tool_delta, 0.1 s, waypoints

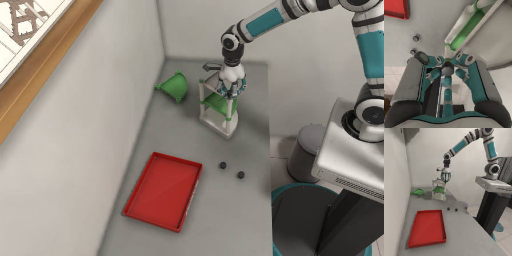R 115 815 868, 0 100 0, 88 0 47, 36, tips 0 -26 146, 25 -8 147, 15 21 146, -15 21 146, -25 -8 146. Base. Camera 1110, -4 77 64, 100 5 0

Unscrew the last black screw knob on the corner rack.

R500500501500500516499t500501500i500500500m500499500r500500500l500500500 B500500500
